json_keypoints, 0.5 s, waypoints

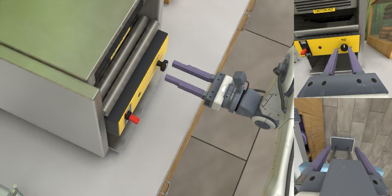R 542 15 1154, 0 0 -100, 0 -100 0, 80. L 635 511 1027, 0 100 0, 100 0 0, 32. Camera 112 362 1948, 42 17 -89, 43 -90 3
{"right": {"points": [541.9, 15.2, 1273.9, 541.8, 65.2, 1153.9, 541.8, -34.8, 1153.9]}, "left": {"points": [634.5, 390.7, 1027.0, 661.0, 510.7, 1027.3, 608.5, 510.7, 1027.3]}}

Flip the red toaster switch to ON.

{"right": {"points": [541.7, 15.2, 1274.2, 541.7, 65.2, 1154.2, 541.7, -34.8, 1154.2]}, "left": {"points": [527.4, 389.5, 1000.8, 537.7, 509.5, 1001.0, 517.2, 509.5, 1001.0]}}
